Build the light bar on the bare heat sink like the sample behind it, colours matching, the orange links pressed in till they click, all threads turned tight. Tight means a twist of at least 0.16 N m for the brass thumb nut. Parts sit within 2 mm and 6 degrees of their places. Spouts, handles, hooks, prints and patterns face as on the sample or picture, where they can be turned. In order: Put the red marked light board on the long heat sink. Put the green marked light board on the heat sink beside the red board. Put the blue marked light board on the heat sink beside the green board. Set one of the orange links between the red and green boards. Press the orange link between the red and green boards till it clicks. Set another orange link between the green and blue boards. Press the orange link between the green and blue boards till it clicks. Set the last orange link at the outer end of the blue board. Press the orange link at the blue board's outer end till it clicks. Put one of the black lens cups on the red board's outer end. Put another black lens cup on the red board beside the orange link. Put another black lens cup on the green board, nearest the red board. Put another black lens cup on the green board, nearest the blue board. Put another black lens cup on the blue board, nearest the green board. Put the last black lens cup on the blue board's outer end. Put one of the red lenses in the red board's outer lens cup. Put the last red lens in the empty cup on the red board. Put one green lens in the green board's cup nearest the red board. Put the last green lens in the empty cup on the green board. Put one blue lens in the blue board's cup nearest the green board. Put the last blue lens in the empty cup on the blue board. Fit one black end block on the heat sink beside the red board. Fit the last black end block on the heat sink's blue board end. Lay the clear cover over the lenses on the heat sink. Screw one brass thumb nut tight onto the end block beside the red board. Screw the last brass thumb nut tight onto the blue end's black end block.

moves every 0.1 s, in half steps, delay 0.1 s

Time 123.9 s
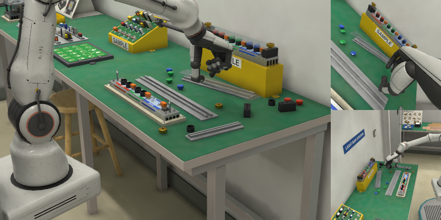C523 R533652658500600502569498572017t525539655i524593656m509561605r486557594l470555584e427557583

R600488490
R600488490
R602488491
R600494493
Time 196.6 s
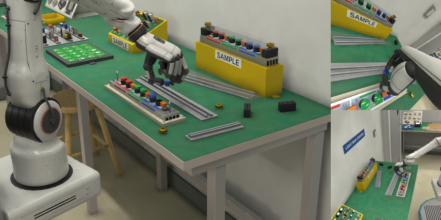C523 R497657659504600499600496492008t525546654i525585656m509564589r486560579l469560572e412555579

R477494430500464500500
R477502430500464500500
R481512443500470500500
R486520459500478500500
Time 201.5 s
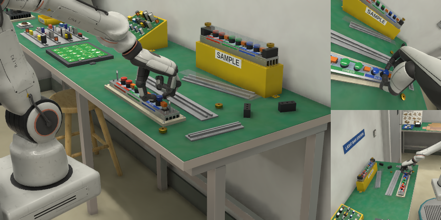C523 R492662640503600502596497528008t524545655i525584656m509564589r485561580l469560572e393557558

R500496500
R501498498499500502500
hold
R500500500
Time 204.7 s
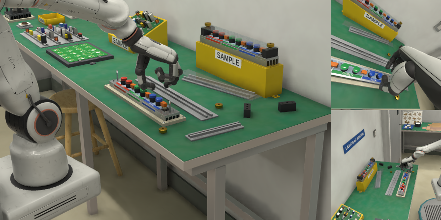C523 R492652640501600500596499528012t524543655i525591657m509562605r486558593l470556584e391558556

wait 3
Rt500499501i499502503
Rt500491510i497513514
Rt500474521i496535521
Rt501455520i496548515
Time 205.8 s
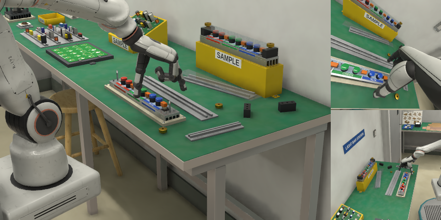C523 R492652640501600500596499528092t523490677i521646677m509562605r486557594l470555585e391558556

hold
Ri500501500
R503496500t500509501i500487502
R512488501500496500500t500514501i500481502
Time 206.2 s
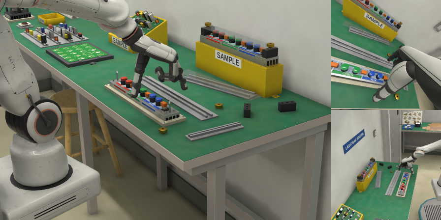C523 R492652640501600500596499528099t522485675i522648676m509562605r486557594l470555585e391558556

R526486505500488500500t500515501i500483502
R543492510500480500500t500512500i500487500
R556498512500476500500t500513500i500487500
R560502513500474500500t500513500i500489500
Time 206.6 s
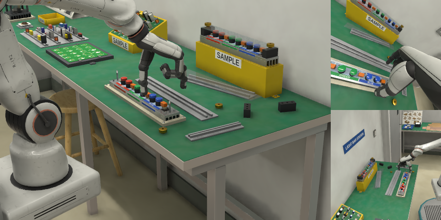C523 R497650642501600500593500536072t522501677i522628678m509562605r486557594l470555585e393557560

R560504513503474500500t500512500i500488500
R560504510504474498500t500511500i500488500
R561504509502472497500t500510500i500495500
R561504506501472498500t500509500i500496500
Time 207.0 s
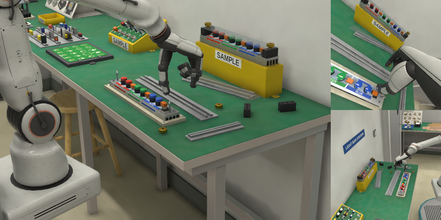C523 R510651645500600500584500554049t522516677i522612678m509562605r486557594l470555585e402555569

R560506503501474498500i500491499m500500499r500500499l500500499
R561506499503474500500t500499500i500498500m499500500r500500501l501500500
R561506496503472500500t499500500i500499500r500500501
R559506492502472497500t499501500i499504500m500500501r500500501l500500501
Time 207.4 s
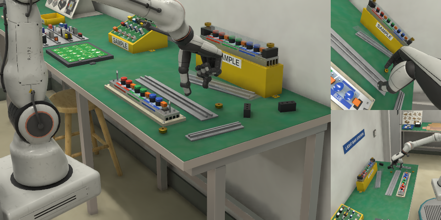C523 R523653646500600500571500570037t522524677i522604678m509562605r486557593l470555584e415555577

R557506488502474497500
R558504483503474500500t500502500i500501500
R557506481502474501500
R556506479501472498500
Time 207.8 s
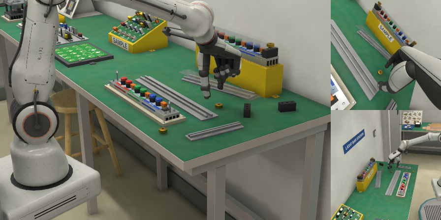C523 R536654644500600501555499584038t521525677i521607678m509562606r486557594l469555585e429557581

R554506478501472498500
R554506478501474498500
R554508478500474500500
R556510479500474500500
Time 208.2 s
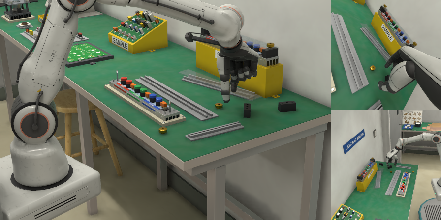C523 R548656639500600502536498593038t521525677i522607678m509562606r486557594l469555585e445562582

R550512483500476500500
R538514489500482500500
R522512497501490498500
R508506499
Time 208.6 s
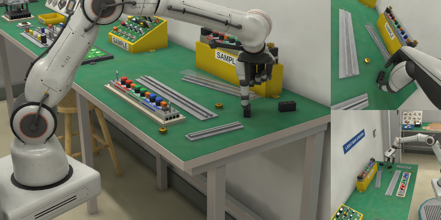C523 R559658636499600502519498598038t521525677i522607678m509562606r486557594l469555585e460571583

hold
R498496499
hold
R498500499
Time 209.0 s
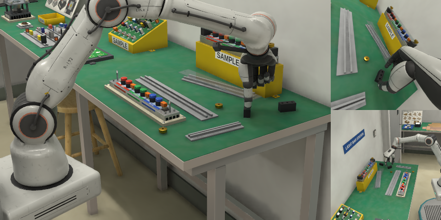C523 R560659636500600502517498598038t521525677i522607678m509562606r486557594l469555585e461572583

R497508500
R497516500
R497522500
R496522499
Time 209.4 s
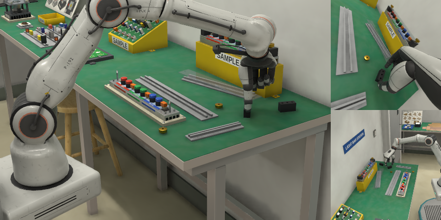C523 R560662636500600502517498598038t521525677i522607678m509562606r486557594l469555585e461572583

R496516499
R498508499t500506500i500496500
hold
R498502499i500496500
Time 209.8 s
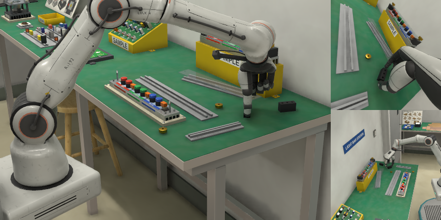C523 R560665636500600502517498598034t521528677i522605678m509562606r486557594l469555585e462573583

Rt500505500i499496500
R497500500t500505500i499496500
Rt500499500i500495500
Rt501503499i501496499m500500499r500500499l501500499
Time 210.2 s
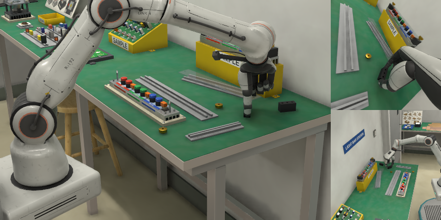C523 R560666636500600502517498598028t521532677i521603678m509562606r486557594l469555585e462573583

Rt501511498i502489498m500500496r500500496l501501497
Rt502520496i502483496m500499495l501501496
R498498499t502521495i502482496m500500495r500500496l501501496
Ri502481496m500500495r500500496l501501496
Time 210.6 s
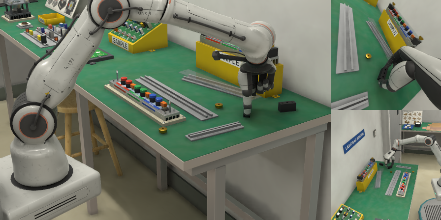C523 R560666636500600502517498598026t522533677i522601678m509562601r486557591l470556582e462573583

Rt501520496m500500496r500500496
R497496498i502480496m500500496r500501496l501501497
Rm500500496r500501496l500501497
hold
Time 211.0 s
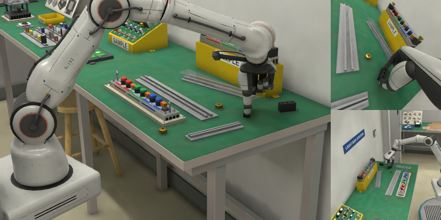C523 R560666636500600502517498598026t521534677i522601678m509562596r486558586l470557578e462573583

Rm500500496r500501496l500501497
R497496500
R496486502m500501497r499501497l500501497
R492472504498502499500m500501497r499502498
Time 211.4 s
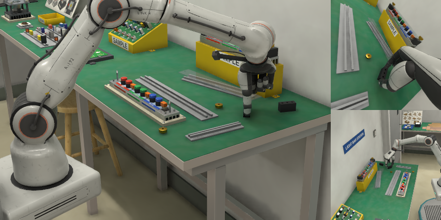C523 R560665636500600502517498598026t521534677i522601678m509562592r486559582l469559574e462573583

R470464517498506499500
R442464534500512500500
R422472547500516500500m500501500r500502499
R413478552500518500500
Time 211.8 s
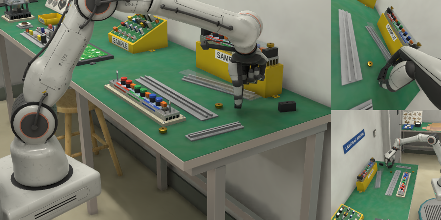C523 R552659641500600502524498597027t521534677i521601678m509563589r486560580l469559573e454567584

R409482557501520498500
R408482556501520498500
R406484555500520500500
R408484556500520500500
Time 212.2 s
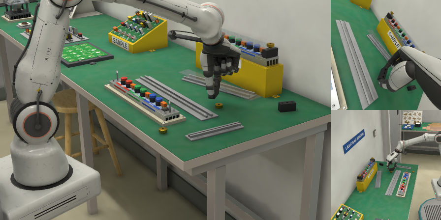C523 R533655653501600502538498592027t521534677i521601678m509564589r486561580l469559572e435559583

R408484556502520501500
R409484554502520501500
R409484554502520501500
R415484553500520500500
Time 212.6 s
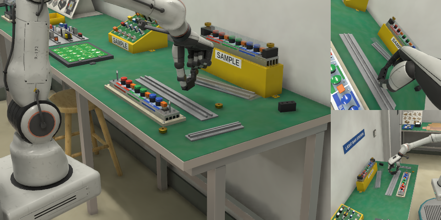C523 R513653665502600502552498585027t521534677i521601678m509564589r486561580l469559572e419555580

R417484550499518502500
R421486548500518503500
R421486548502518501500
R421486548502518501500
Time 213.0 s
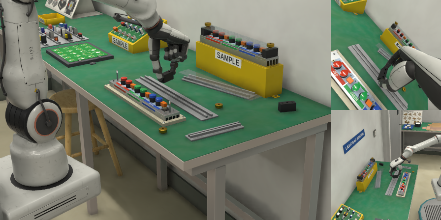C523 R495650676502600501564498577027t521534677i521601678m509564589r486562580l469559572e410554575

R420486550502518501500
R416488552500518503500
R411486555500520503500
R409486557500522503500
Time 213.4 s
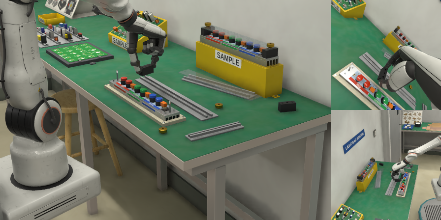C523 R477647688502600501574498567027t521534677i521601678m509564589r486562580l469559572e408554573

R413488555500520500500
R419494551500518500500
R429500544500514503500
R451508528500508503500
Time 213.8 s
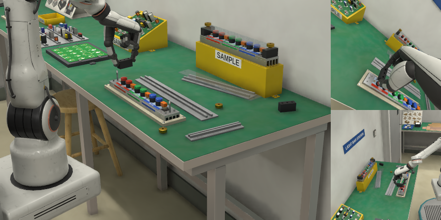C523 R459645699503600501584497555027t521534677i521601678m509564589r486562580l469559572e410554578

R472510517499504502500
R488506506
hold
R502498497502500501500
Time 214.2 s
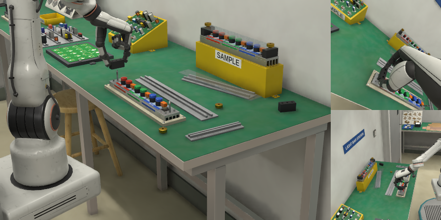C523 R453647703503600500585498552027t521534677i521601678m509564589r486562580l469559572e410555583

hold
hold
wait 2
R502500497
hold
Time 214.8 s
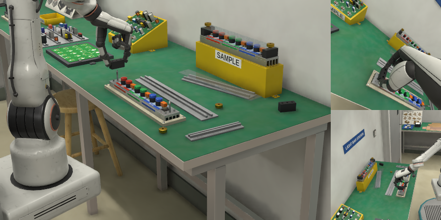C523 R453647703503600500585498552027t521534677i521601678m509564589r486562580l469559572e410555583

hold
hold
R499502494502502501500
R498506493
R498510493502502501500
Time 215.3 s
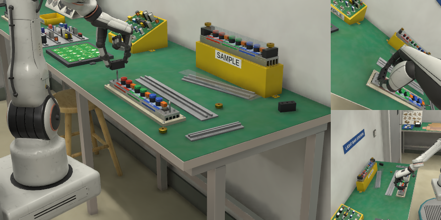C523 R453648702502600501586498551027t521534677i521601678m509564589r486562580l469559572e410555582

R500510497
R501510498
R501510498
R501506496
